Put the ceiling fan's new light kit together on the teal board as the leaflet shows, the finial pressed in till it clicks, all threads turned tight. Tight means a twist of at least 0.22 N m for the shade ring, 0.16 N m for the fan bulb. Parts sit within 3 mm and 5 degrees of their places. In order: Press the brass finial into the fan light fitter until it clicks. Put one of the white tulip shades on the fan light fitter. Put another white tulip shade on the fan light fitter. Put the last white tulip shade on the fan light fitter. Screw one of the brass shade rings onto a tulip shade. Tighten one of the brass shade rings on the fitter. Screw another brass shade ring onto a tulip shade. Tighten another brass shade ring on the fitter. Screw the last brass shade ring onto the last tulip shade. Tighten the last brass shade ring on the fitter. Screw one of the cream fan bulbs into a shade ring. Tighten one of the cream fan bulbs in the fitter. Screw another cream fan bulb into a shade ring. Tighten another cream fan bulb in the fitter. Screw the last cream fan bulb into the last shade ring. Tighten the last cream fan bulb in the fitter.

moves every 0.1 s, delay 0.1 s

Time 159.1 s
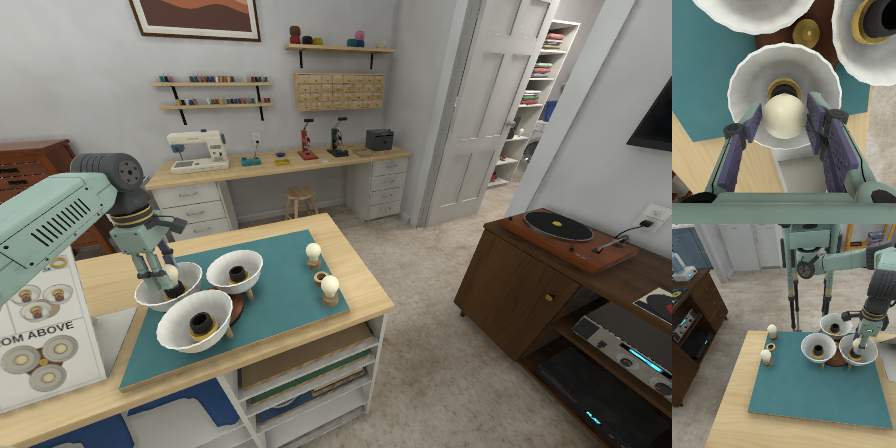C533 R400596346500600499527499404050e410554258

R500500499500445500500
R500500500500444500500
R500500500500445500500
R500500500500445500500e501497500
R500500500500445500500e499501500
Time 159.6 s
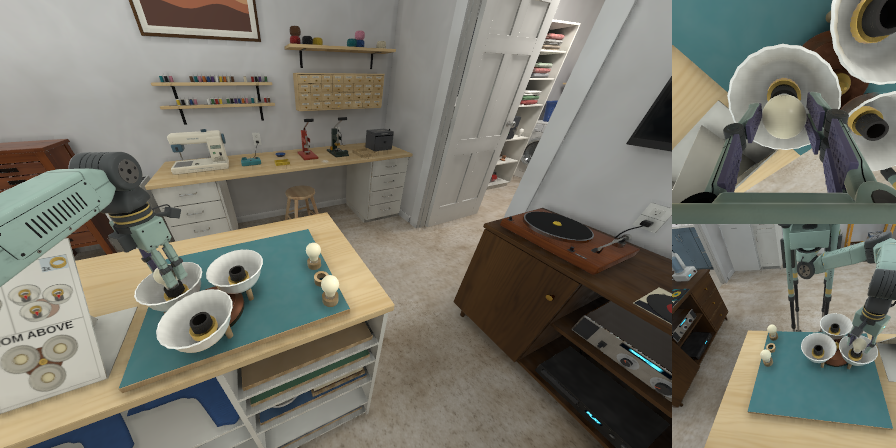C533 R400595346500600500594500465050e413547258

R500500500500445500500
R500500500499445501500e500501500
R500500500499446501500
R500501500500444500500e501499500
R500500500500444500500e499503499
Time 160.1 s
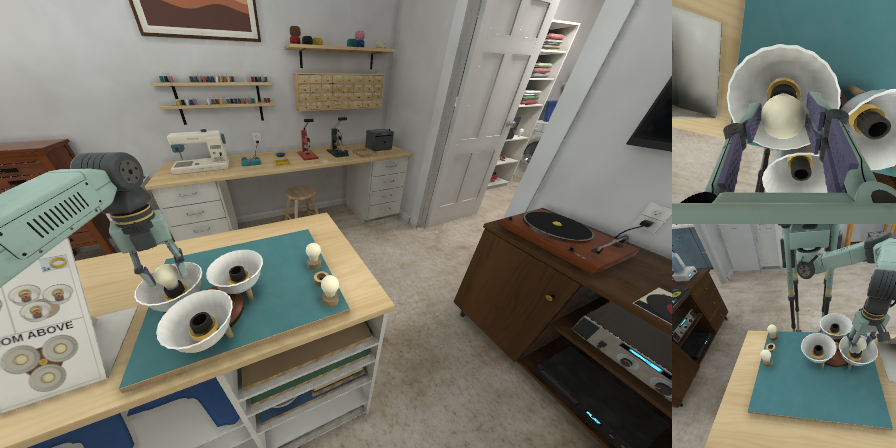C533 R400595346500600499572501570050e413547258

R500499500500445500500
R500500500500444500500e500500500
R500500500500445501500e499503500
R500500500500449500500
R500500500500468500500
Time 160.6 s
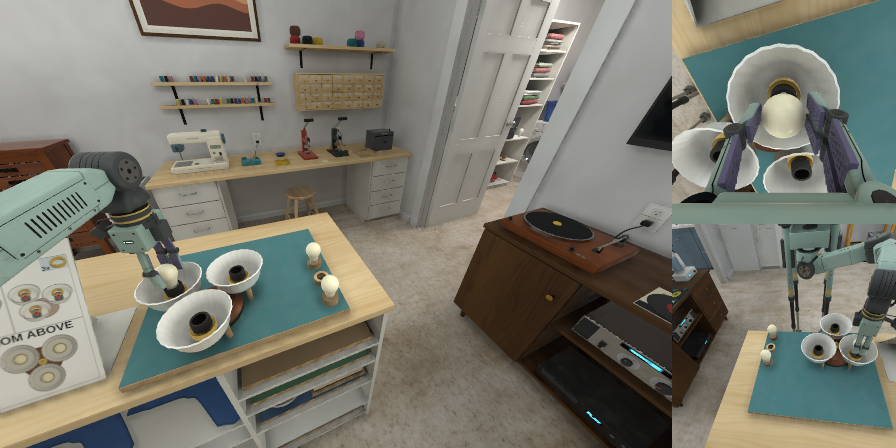C533 R400595346500600500477500597050e413547257

R500500500500488500500
hold
R500500500500500500487
hold
hold
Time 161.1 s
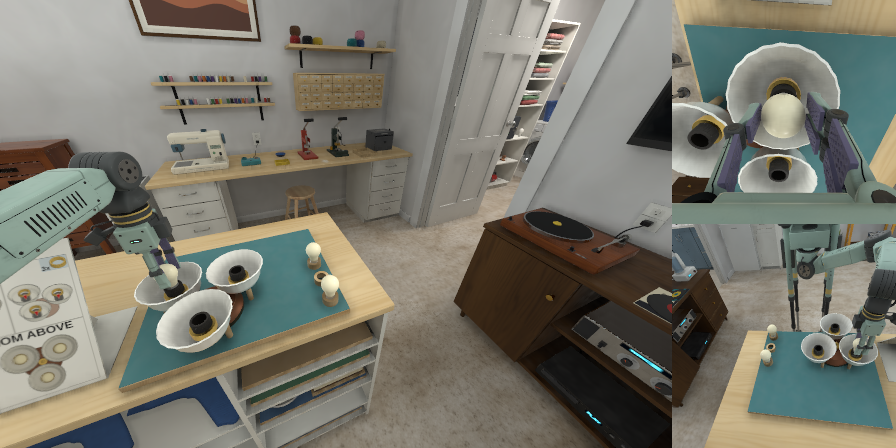C533 R400595346500600500459500591049e413546257

hold
hold
hold
hold
R500500501500501500490
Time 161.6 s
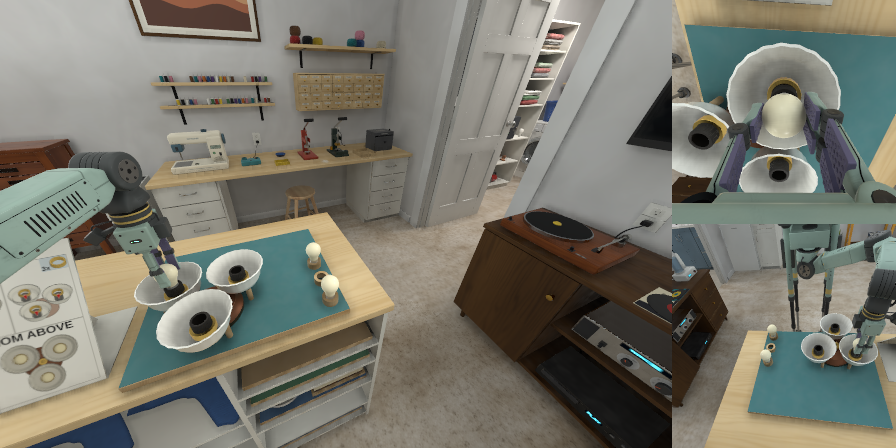C533 R400595346500600500459500591044e413546257

R500500500500504500500
R500500500500522500500
R500500501500542500500
R500500501500552500500
R500500501500554500500
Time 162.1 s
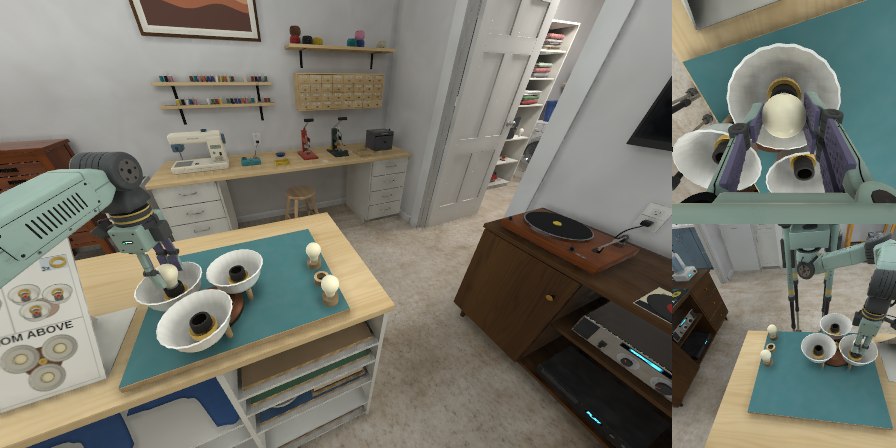C533 R400595346500600499500501600043e413548257

R500500501500553499500
R500500501500553499500
R500500501500554500500
R500500501500554500500
R500500501500553499500
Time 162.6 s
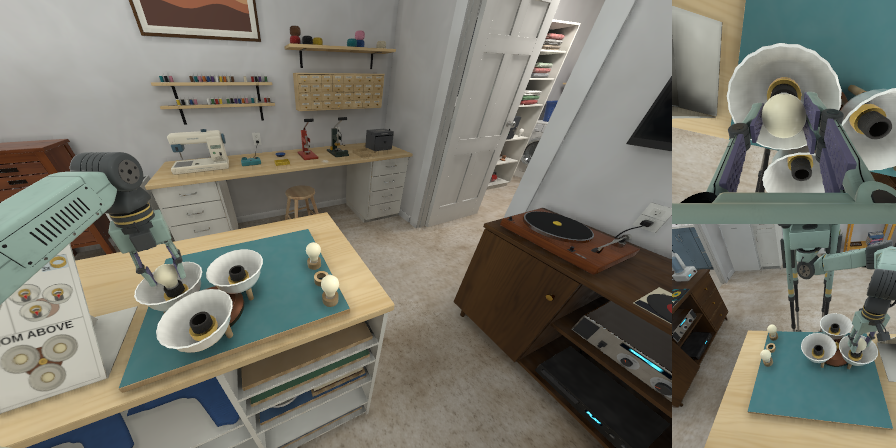C533 R400595346500600499579501561043e411553258

R500500501500554499500
R500500501500553499500
R500500501500554499500e500500500
R500500501500553499500
R500500501500553499500
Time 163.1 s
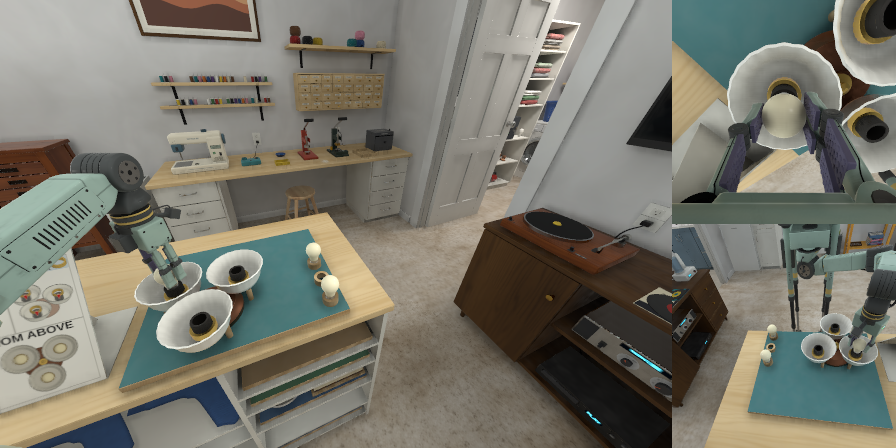C533 R400596346500600499591500458043e410557259

R500500501500554499500
R500500501500555499500e502494499
R500500501500554499500
R500500501500554499500
R500500501499554499500
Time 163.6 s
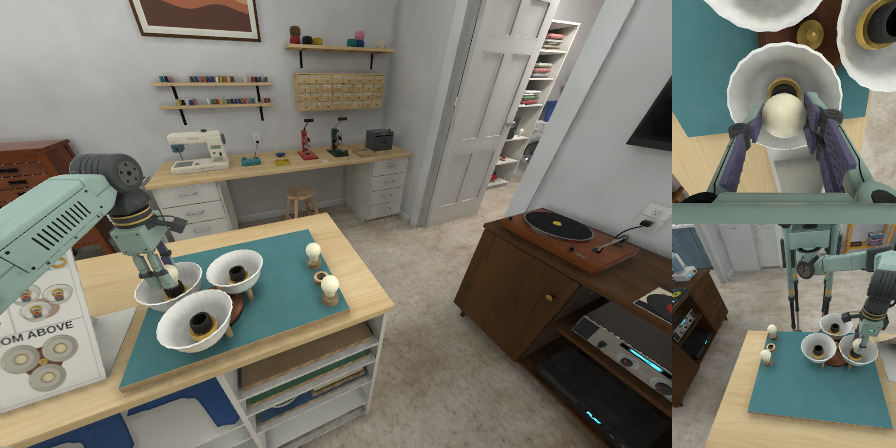C533 R400596346500600500512500401043e409557259

R500500500499553500500e502494501
R500500500500553500500
R500500500500549500500
R500500500499533500500
hold
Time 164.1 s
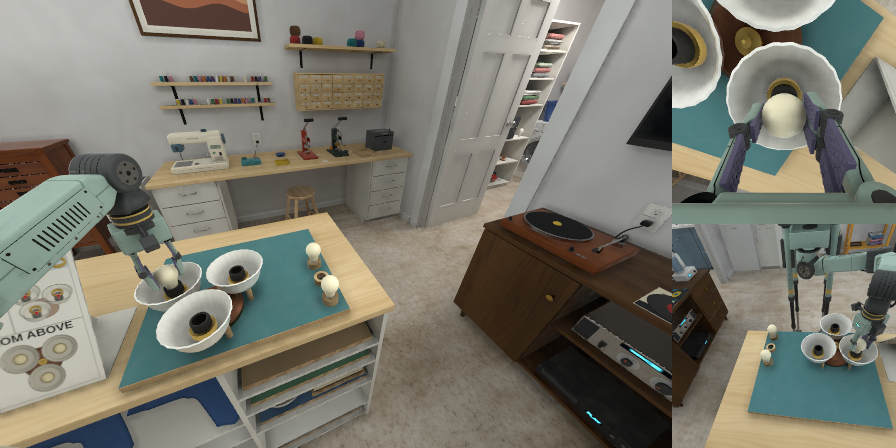C533 R400596346500600500429500429044e409558259

hold
hold
R500500501500504500511
hold
R500500500
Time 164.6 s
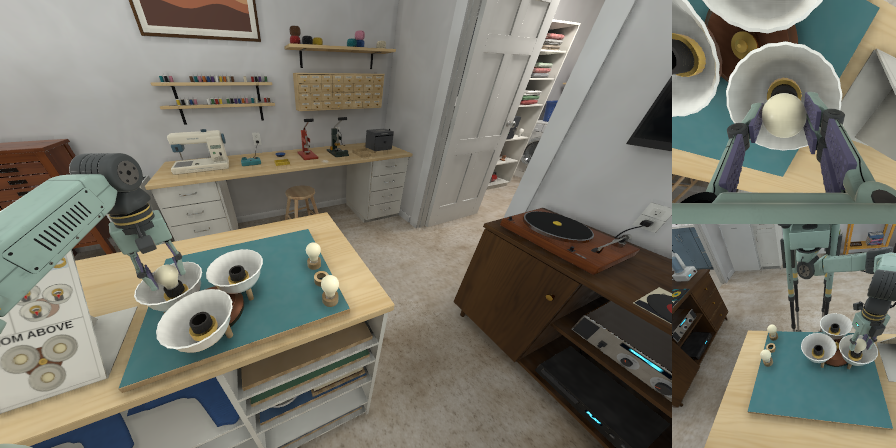C533 R400596346501600499427500432045e409558259

hold
hold
hold
R500483500500490500500
R504468502500479500500e508477505
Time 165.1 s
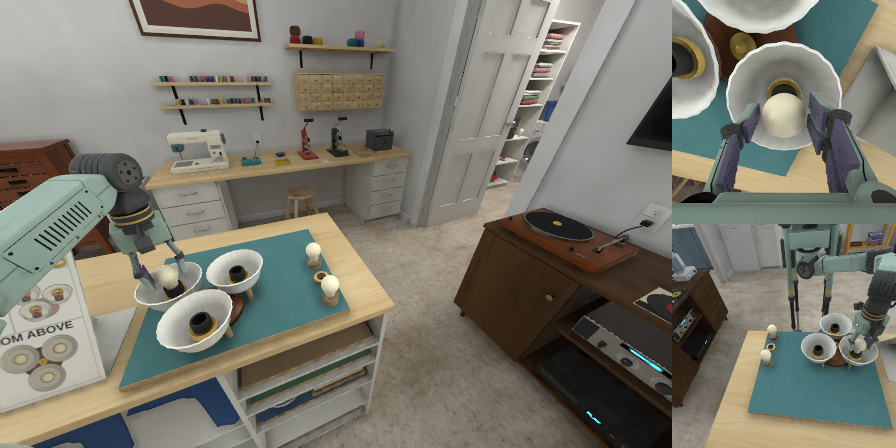C533 R400595346501600499426500433055e409558259

R523472511500466501500
R543489521500456501511
R554500527500451500500
R557504528500448500500
R557505528500447500500
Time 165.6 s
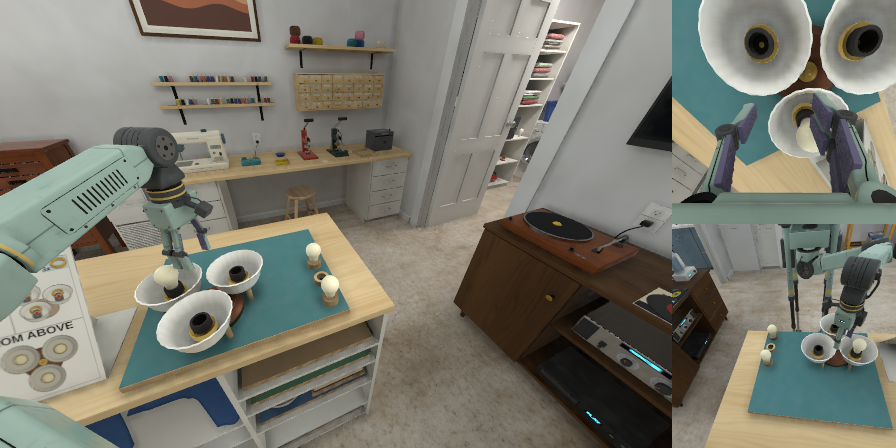C533 R419587355500600500492500400065e414548266

R557506528500448500500
R557507528500449500500
R557508527500449500500e519495532
R556507527501449500500e517505535
R555508528501449500500e517514538
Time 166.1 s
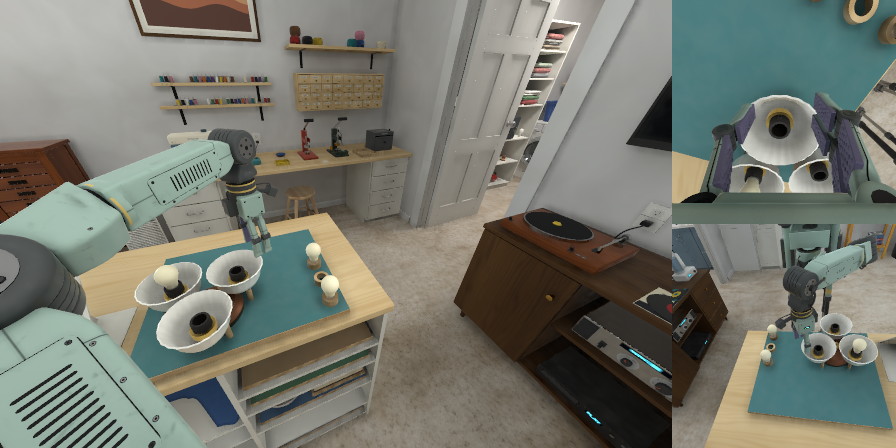C533 R449590370499600499577500436066e424542283

R557509529501448499500e521513540
R556510527500449500500e527506537
R552512524500452500500e526510535
R542513520501459500500e522510528
R525510513501474500500e514505516
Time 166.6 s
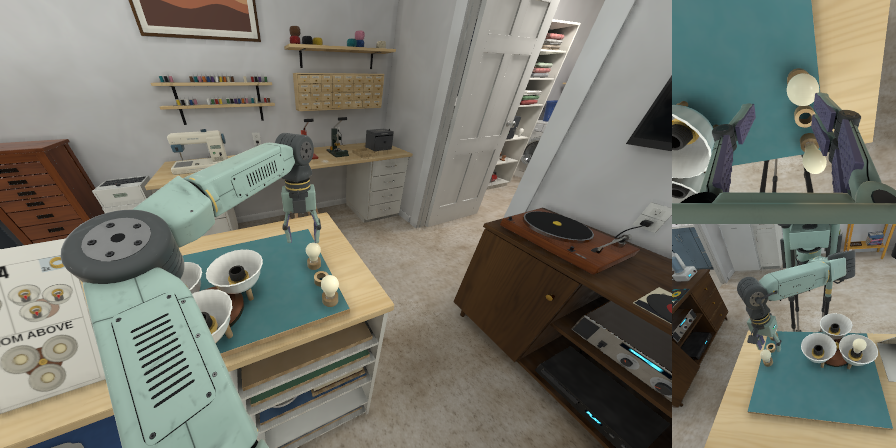C533 R479596384500600499597500523066e437547304

hold
R500500500501498500500
R499500500
hold
hold
hold
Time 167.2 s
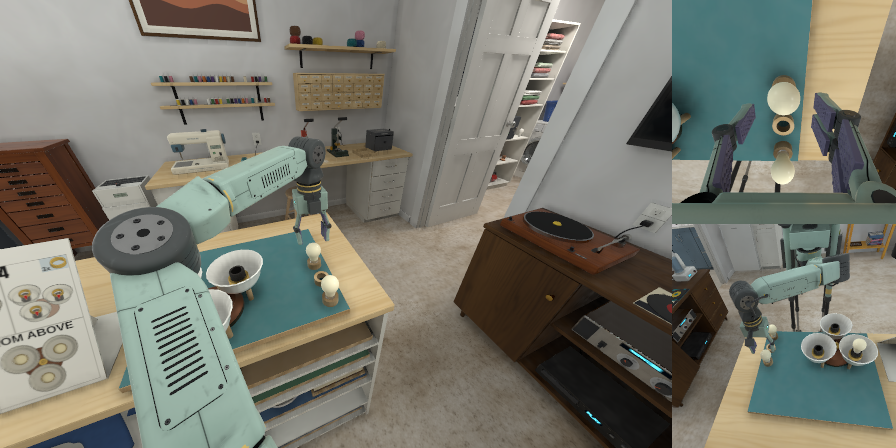C533 R483597386500600500593500538066e441548307

R500512500
R500525500
R499531500
R500527500
R500517499
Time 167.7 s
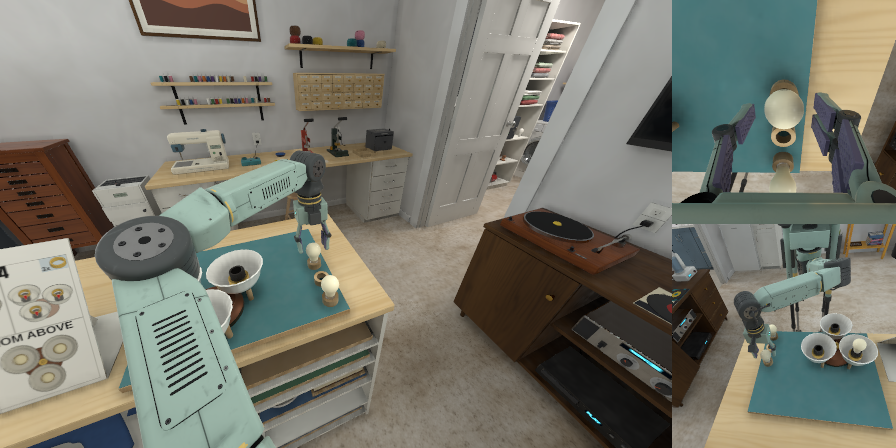C533 R483607386500600500593500538066e439552308

hold
hold
R501499500500500500472
hold
R500500500
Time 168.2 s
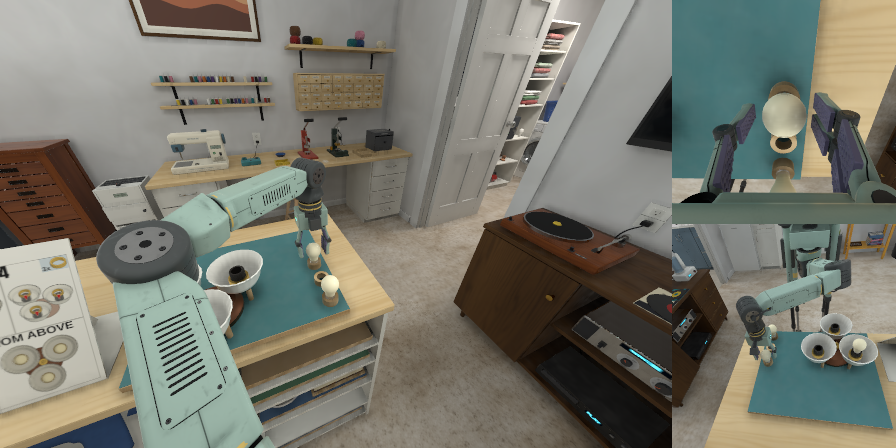C533 R483610386500600500593500538062e438554308

hold
hold
hold
hold
hold
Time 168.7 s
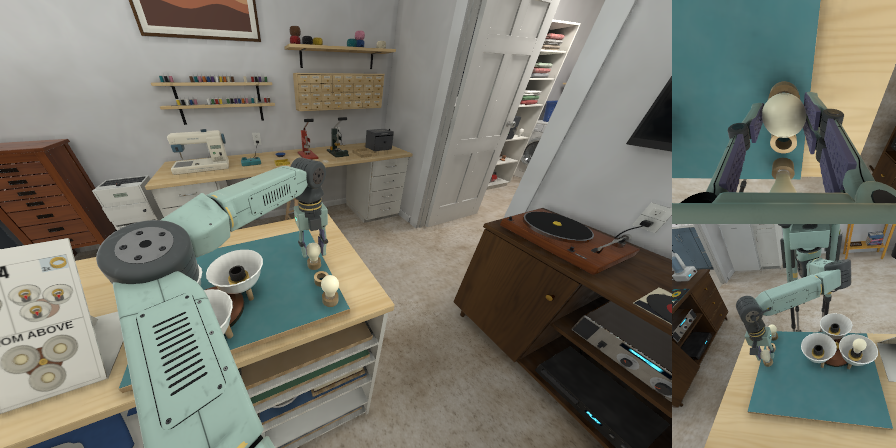C533 R483610386500600500593500538044e438554308

R500500500500500500490
hold
hold
hold
hold
R500489500
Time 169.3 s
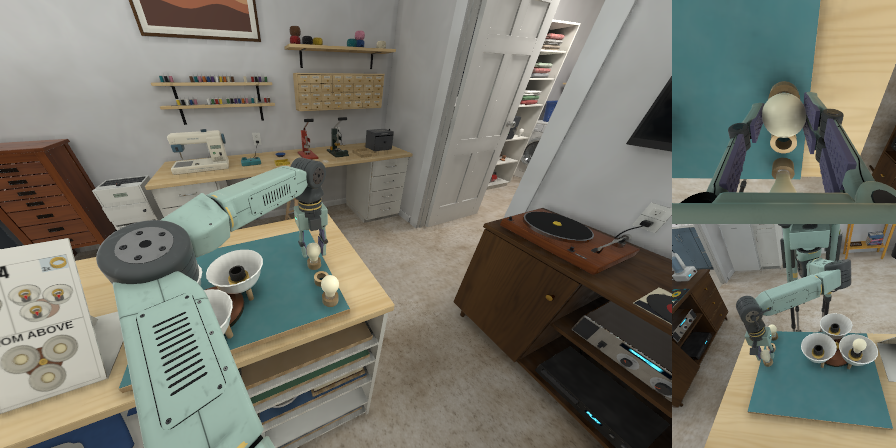C533 R483610386500600500593500538043e438554308

R500475500500498500500
R498463499500484500500
R493456497500469500500e505479493
R482453491500458500500e497484488
R471456483499451500500e491483480
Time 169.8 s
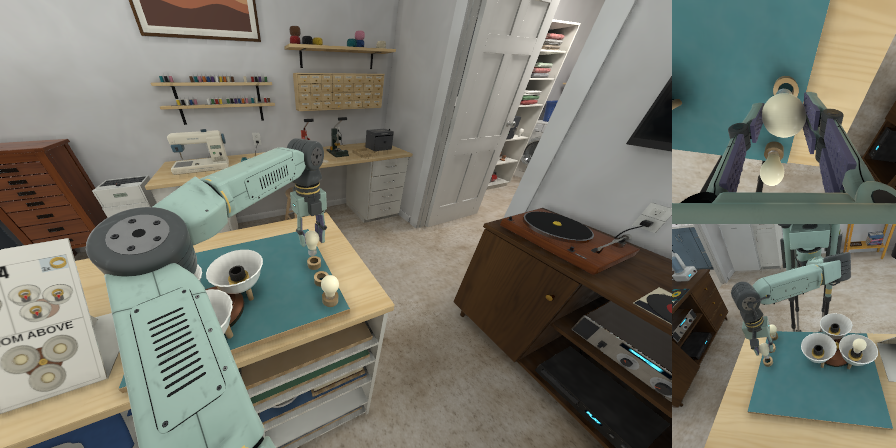C533 R482596386500600500581500558043e440547306

R459468477499448500500e481490473
R452480473499447500500e475493467
R448492471499448500500e474495464
R448498471499449500500e473503464
R448503471499449500500e476503464
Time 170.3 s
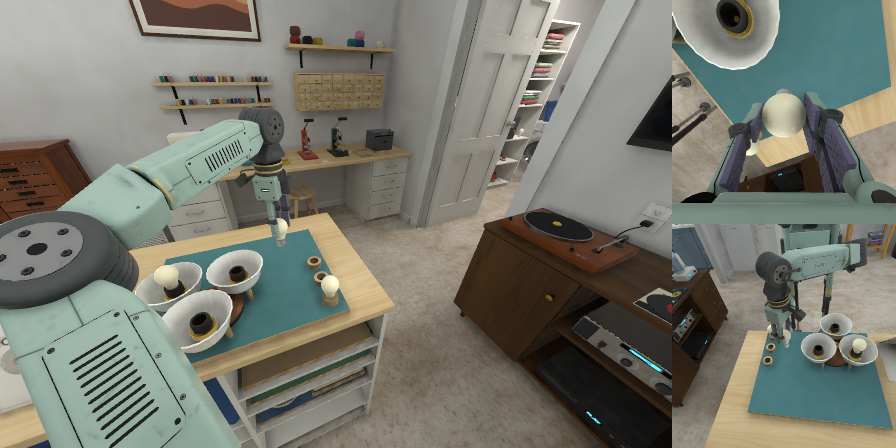C533 R460581373500600500499500600043e430541290

R448506471499448500500e481497461
R457513475499454500500
R468518481499463500500
R483513491500479501500
R494505497
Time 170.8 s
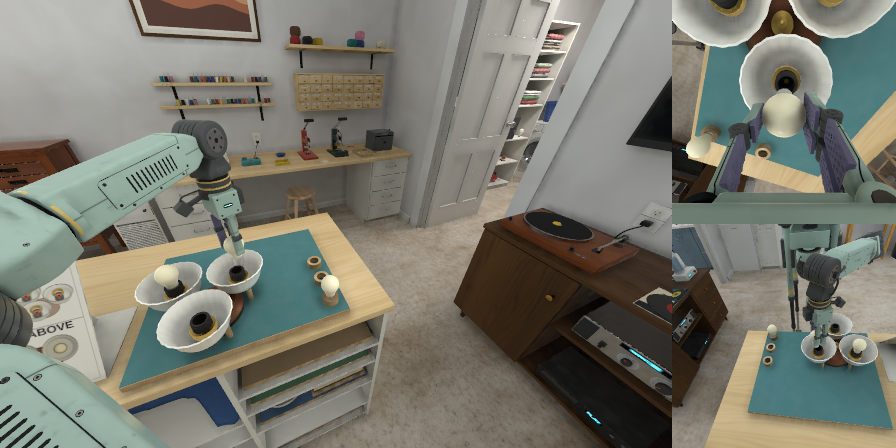C533 R437584361501600500428501569043e420541273

hold
hold
R501502500
R501505500499500499500
R501511500
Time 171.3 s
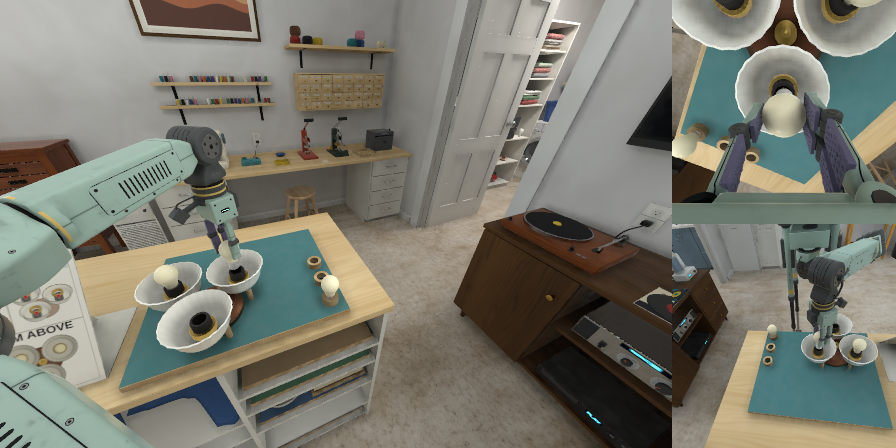C533 R434587359500600500420500560043e420541271

R500514500
R500510500
hold
R500500500
hold
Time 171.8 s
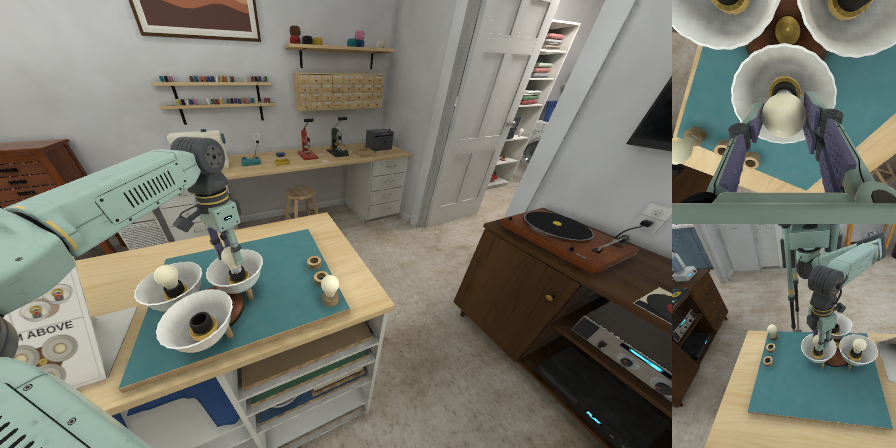C533 R435592359501600499420501560043e419543271

hold
R500503500
R500505500500504500500
R500504500501523500500
R500502499500543500500
R500502500500553500500
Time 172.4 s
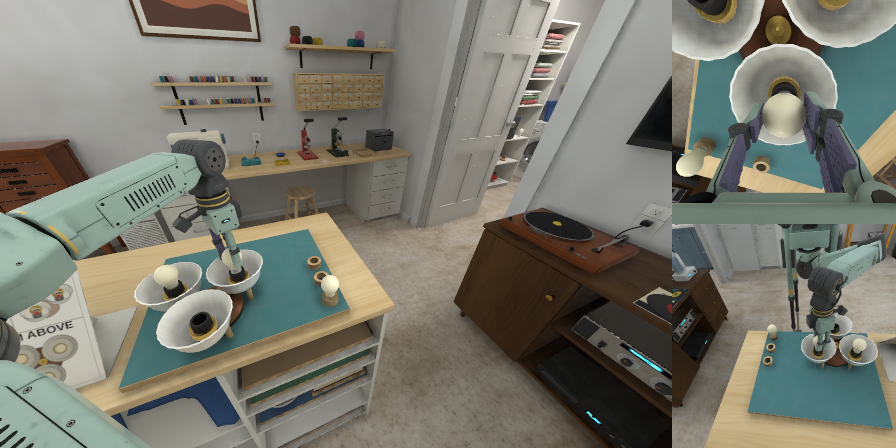C533 R435593359500600499436501577043e418544271

R500502500500554499500
R500502500501555499500
R500502500501554499500e494517503
R500502500500555499500
R500502500501555499500
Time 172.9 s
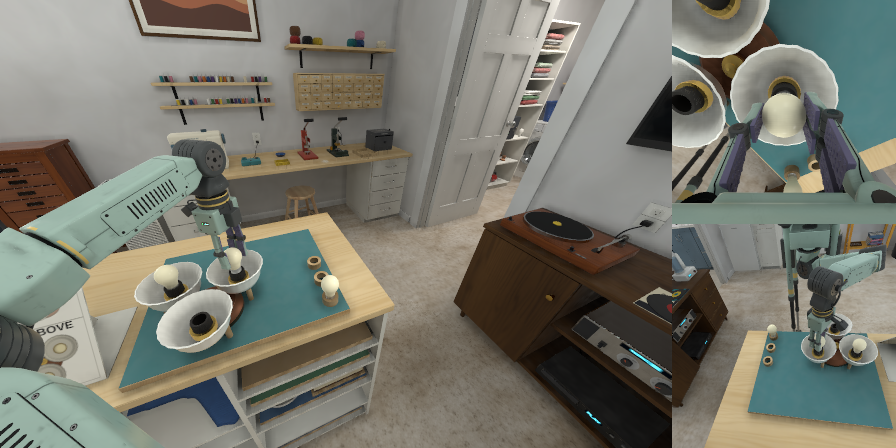C533 R435593359500600499531501595043e415552273

R500502500501554499500
R500502500501555499500e499502499
R500502500501554499500
R500502500501556499500e498504500
R500502500500555498500e499500498
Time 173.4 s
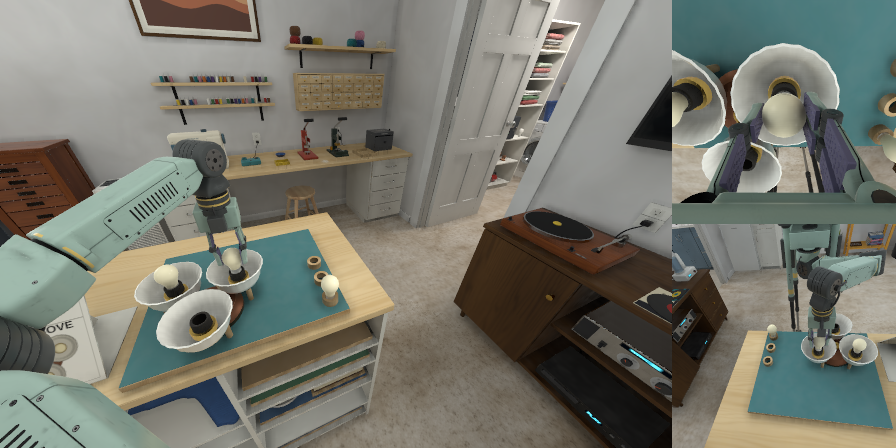C533 R434593359499600499597501524043e414555274

R500502500500554498500
R500502500500554498500e499504500
R500502500500555498500e500498498
R500502500500555498500
R500502500499554498500
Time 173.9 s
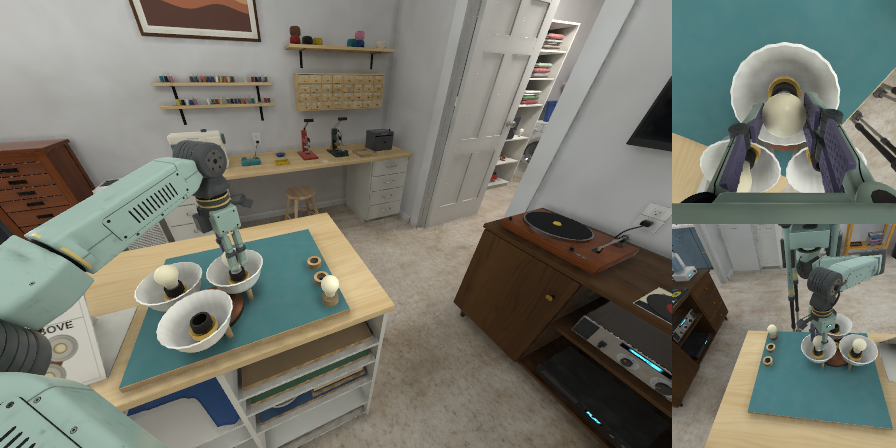C533 R434594359499600500571501430043e414555274

R501501500499554499500e500501500
R501501500499554499500e501497500
R500501500499554499500
R500501500499554499500e501498501
R500501500499554500500
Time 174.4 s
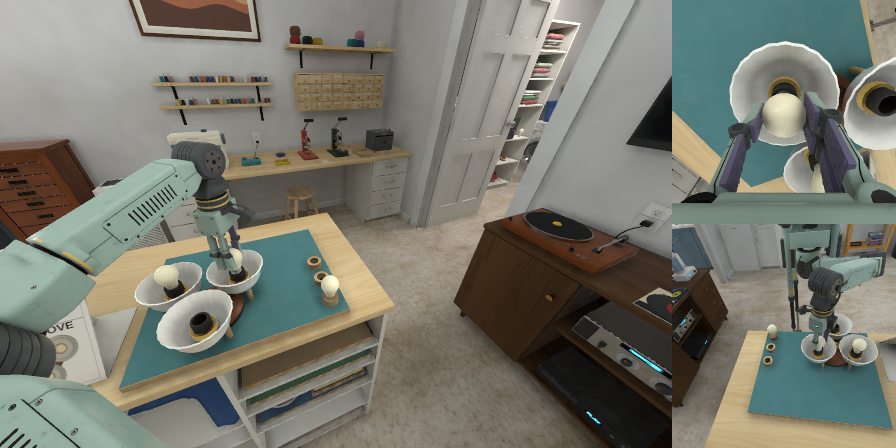C533 R434594359500600500478500402043e414557274

R500501499499554500500e500503502
R500501500499555500500e501498500
R500501499500553500500e501497500
R500501499500553500500
R500501500500551500500
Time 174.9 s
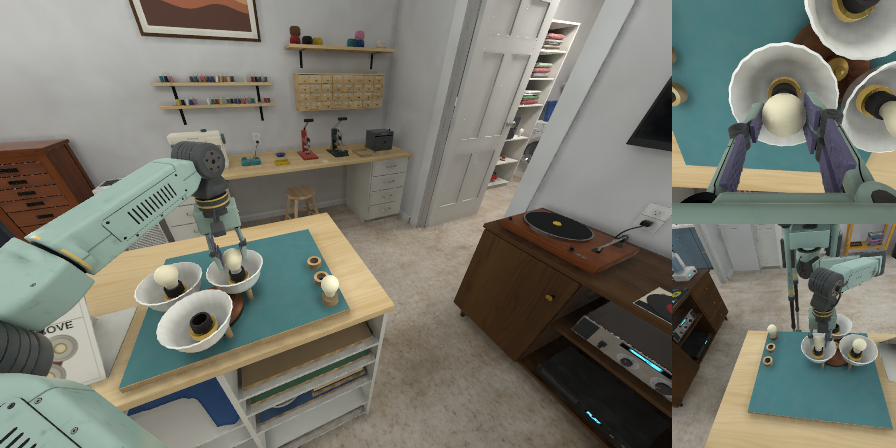C533 R434594359501600500406501466043e414556274

R500501500500532500500
R500501500500512500500
hold
hold
R500501500500500500510
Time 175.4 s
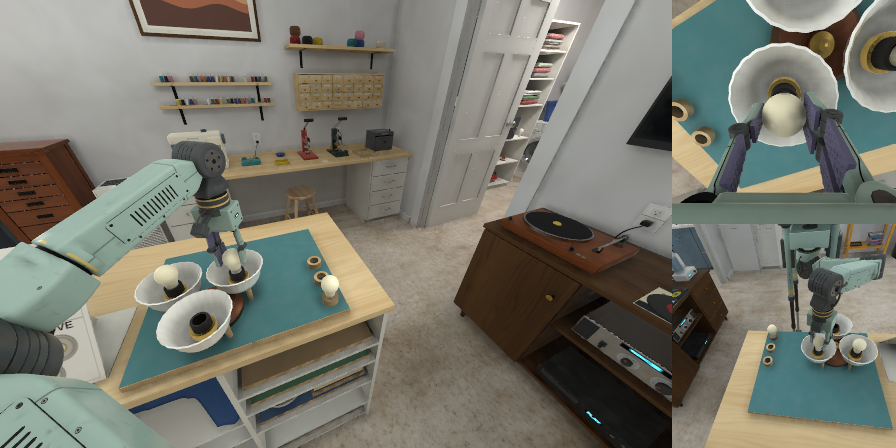C533 R434594359501600499400501504043e413558275

R500501500500500500507
hold
hold
R500500500500488500500
R500500500500466500500
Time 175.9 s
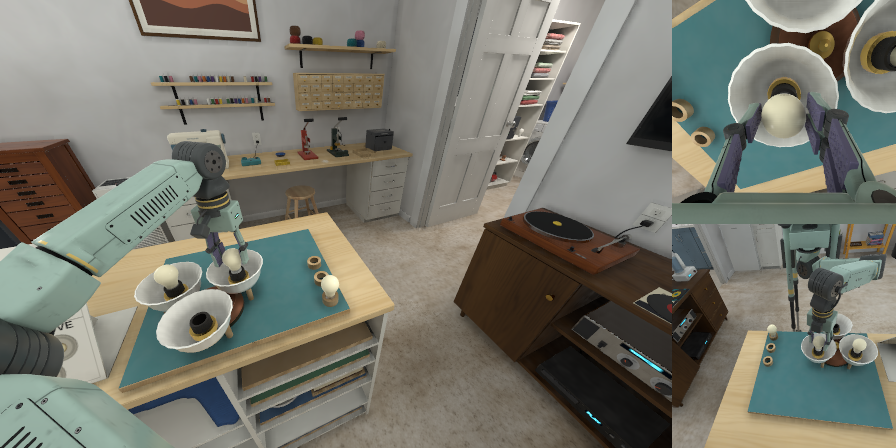C533 R434594359501600499400501503050e413559275

R500500500500450500500
R500499500499446500500
R500499500499444500500e504484495
R500500500500445501500
R500500499500445501500
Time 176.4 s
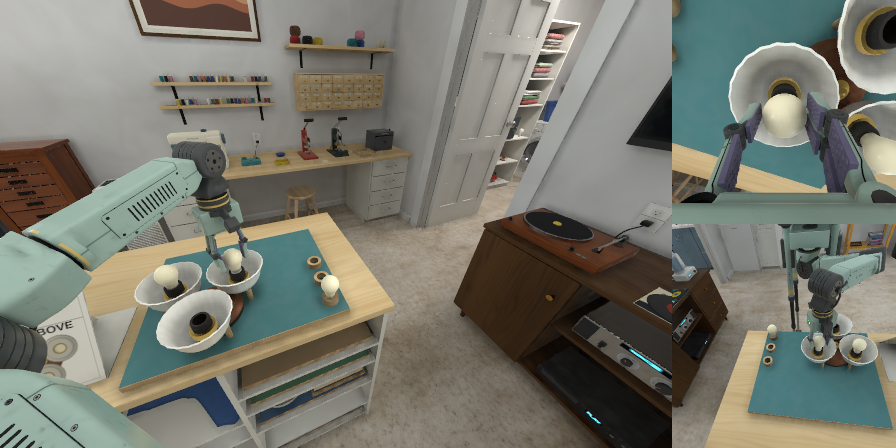C533 R435594359501600499439500421050e415553273

R500499500500445500500
R500499500500444500500
R500500500500445500500e502494498
R500500500500444500500e501497499
R500500500500445500500e500500500
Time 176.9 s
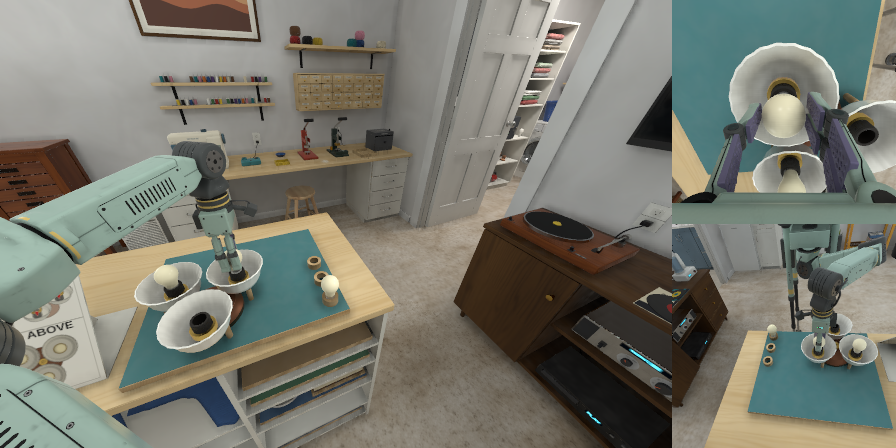C533 R435594359500600500537499407050e417546271

R500500500499445500500e499502501
R500500500499445500500
R500500500500444500500e499502500
R500499500500443501500
R500500500500444500500e499503500
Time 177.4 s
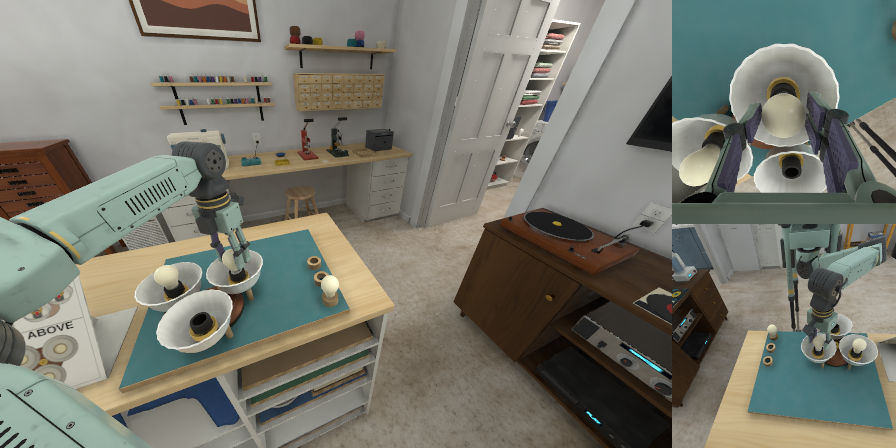C533 R434594359501600499596499474050e417546271

R500500500500445500500e499502500
R500501500499445500500e500501500
R500500500499444500500e500500501
R500499500500445500500e501497500
R500500500500445501500e499501500
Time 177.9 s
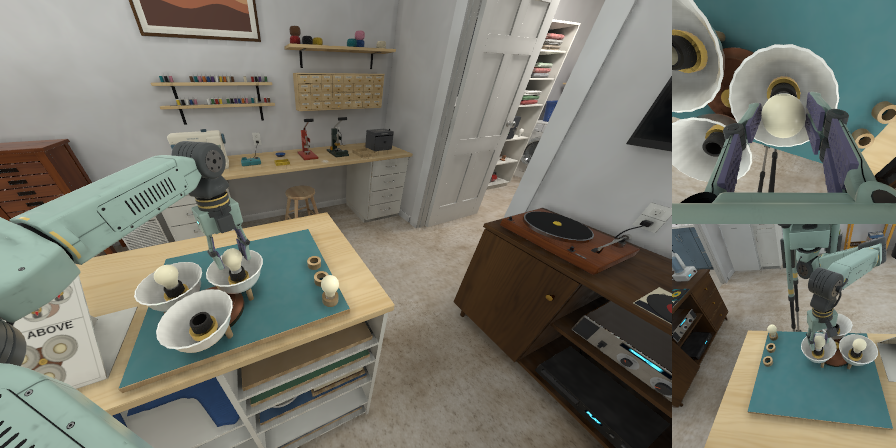C533 R435594359501600499571500570050e417547271

R500500499499457500500
R500500500499479500500
R500500500500495500500
hold
R500500500500500500491
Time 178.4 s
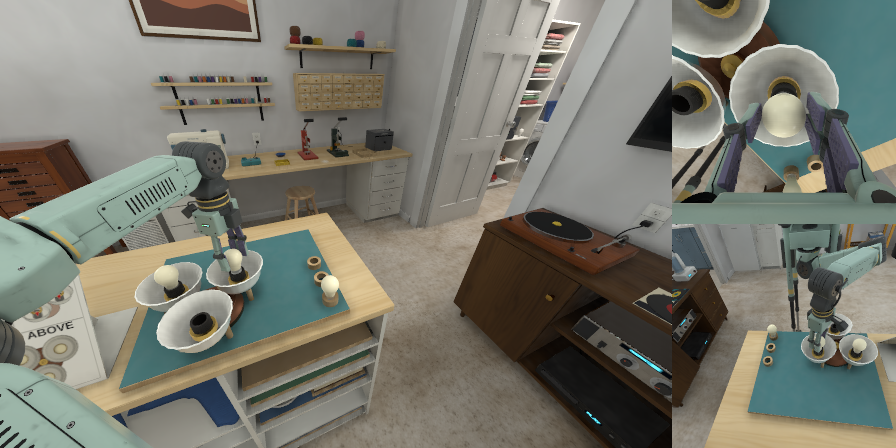C533 R435594359501600499520500598050e417546271

hold
hold
hold
R500500500500512500500
R500500500500533500496
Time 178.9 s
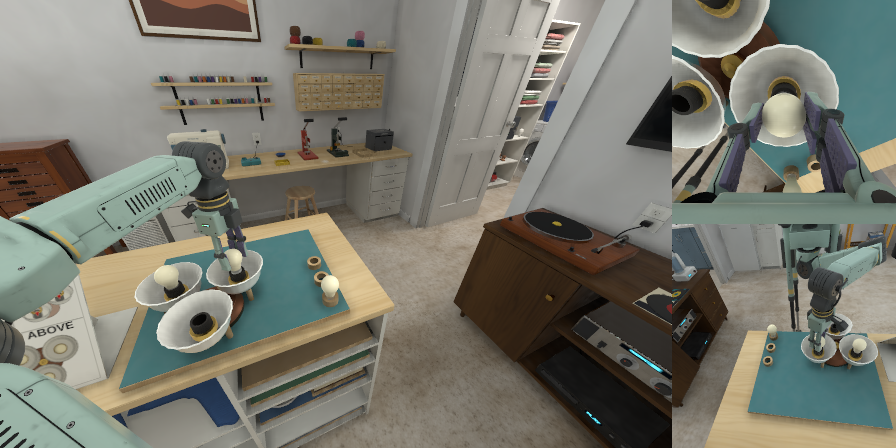C533 R435594359501600499520501598044e417546271

R500500500501548500500
R500500500501553499500
R500500500500554499500e495517505
R500500500501554499500
R500500500501554499500
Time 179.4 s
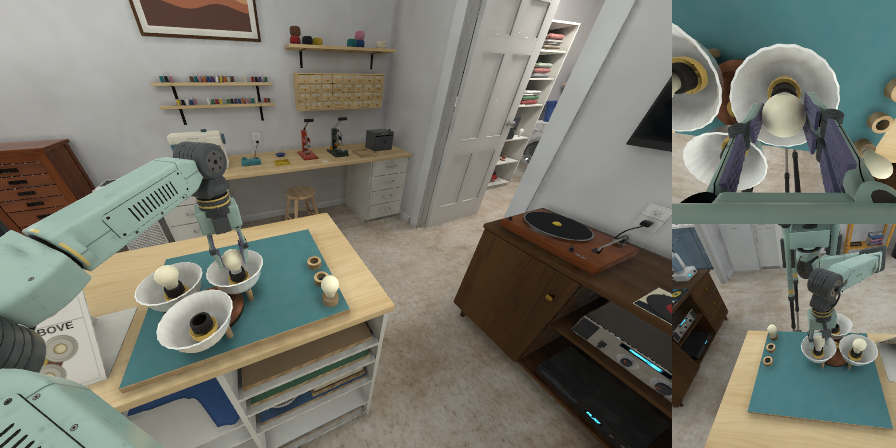C533 R435594359500600499590500544044e415552273

R500500500501554499500
R500500500500553499500e500500499
R500500500500554499500
R500500500500553499500e499504501
R500500500500554499500e501497499
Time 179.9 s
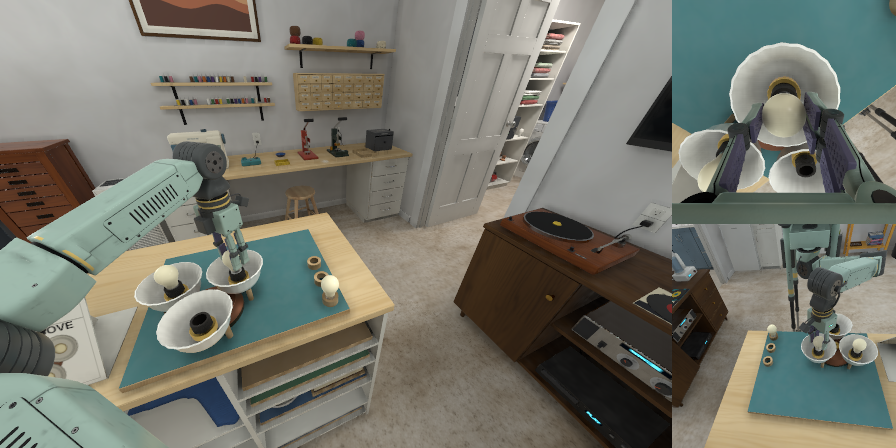C533 R434594359500600500585500448044e414556274

R500500500500555499500
R500500500500554499500e499504502
R500500500500553499500e501496500
R500500500500553499500
R500500500500554500500
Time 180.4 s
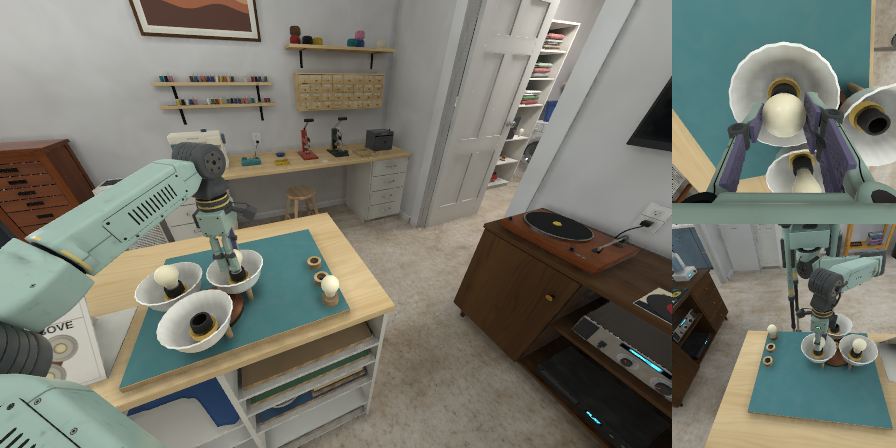C533 R434594359501600500502500400044e414556274

R500500500500554500500e501498502
R500500500500554500500e501495498
R500500500500554500500
R500500500500554500500e500500500
R500500500501553500500e501495499
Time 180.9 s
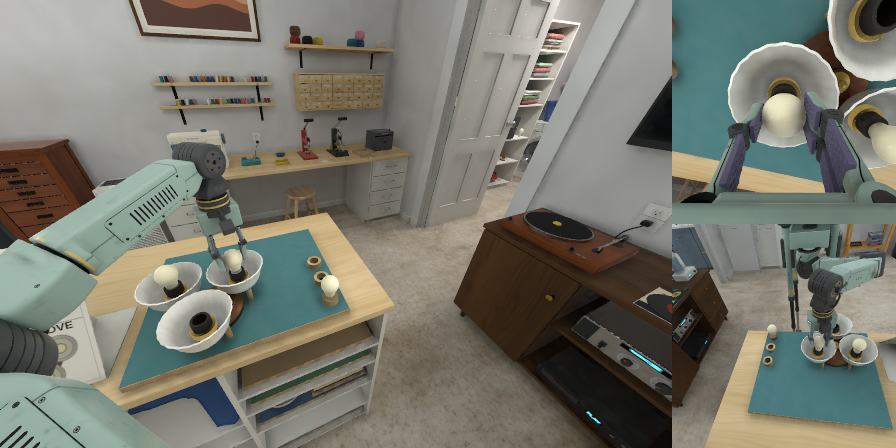C533 R434594359501600499416500445044e414557274

R500500500501542500500
R500500500500521500500
hold
hold
R500500500500500499510
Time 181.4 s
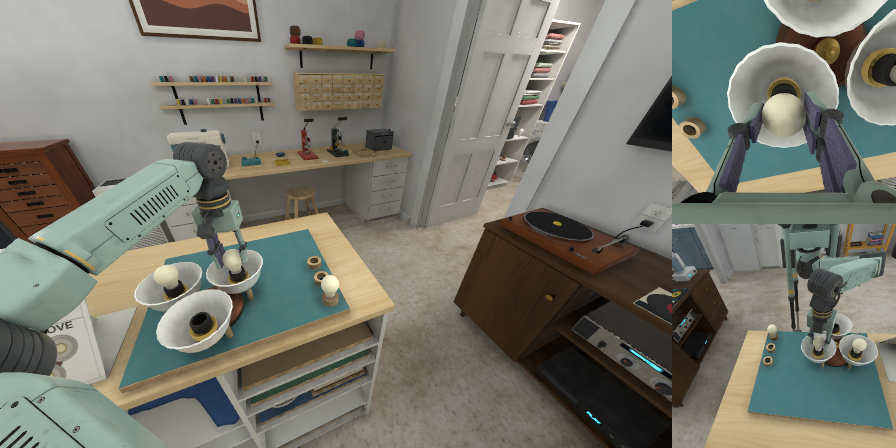C533 R434594359500600499400500491044e414556274

R500500500500500499506
hold
hold
R500500500500496500500
R500500500500477501500
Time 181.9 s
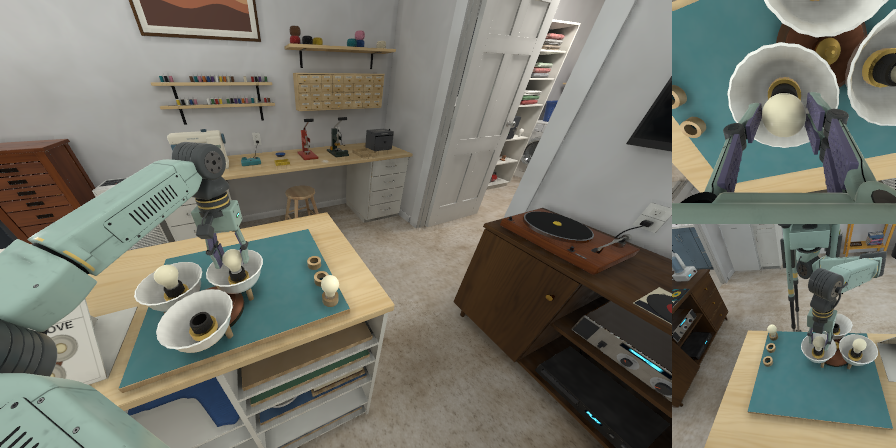C533 R434594359501600499400501491050e414557274

R500500500500456501500
R500500499500446500500
R500500499500445500500
R500500500500444500500
R500499501499444500500e506483496
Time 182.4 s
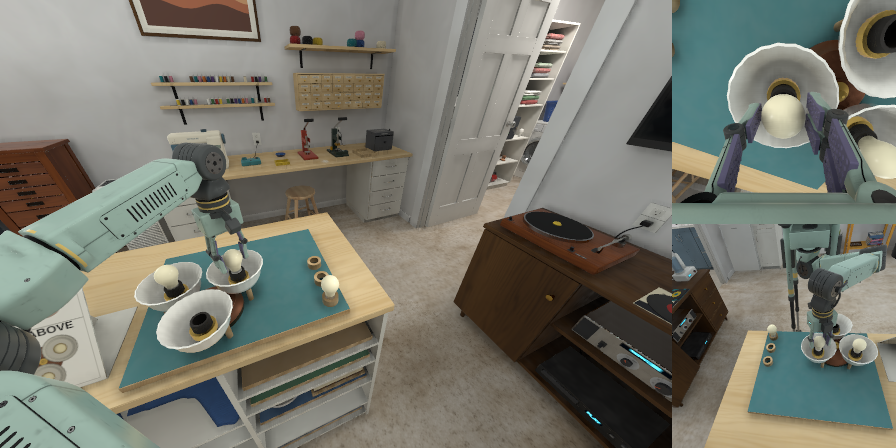C533 R435595359500600500433500426050e415552272

R500500500499445500500
R500500500500446500500e501496498
R500500500500445500500
R500500500500444500500e499502500
R500499500500445501500e499503500
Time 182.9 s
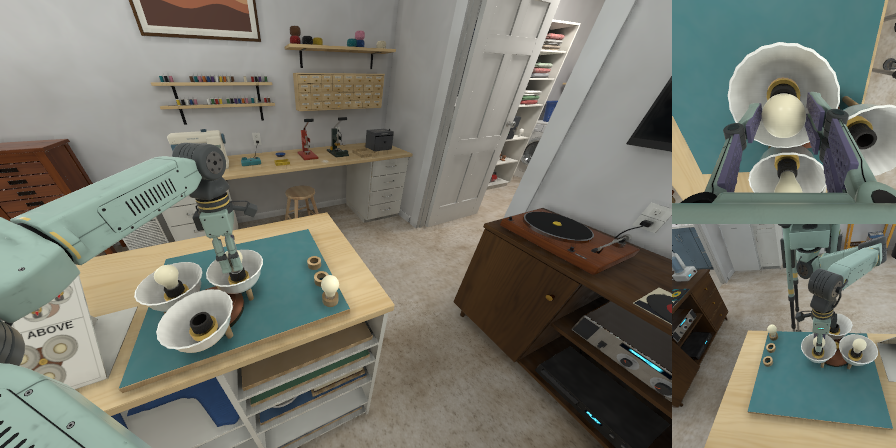C533 R434594359501600499540499408050e417546271

R500500500500445500500
R500500500500446500500e500500501
R500500500499444500500
R500501500499445500500e499503501
R500500500500445501500e499502500
